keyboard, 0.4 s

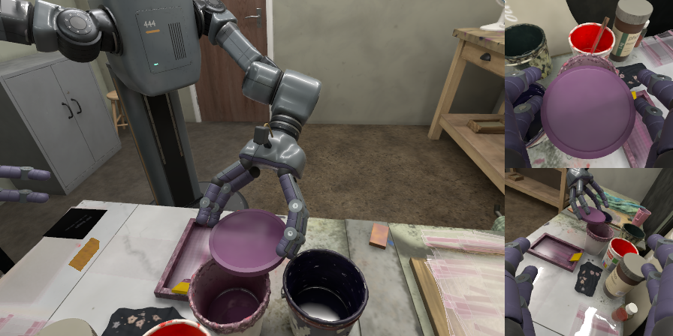R -394 247 302, 94 34 4, 14 -30 -94, 151, tips 22 -87 176, 22 87 176, -22 87 176, -22 -87 176. L -33 331 307, -40 59 -70, -87 -1 49, 127, tips 22 73 176, 22 -73 176, -22 -76 175, -22 76 175. Camera 527, -4 56 83, 100 7 0

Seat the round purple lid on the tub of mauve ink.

L> a31 f10 s53 e2 middle 0 2 0 ring 0 -2 0
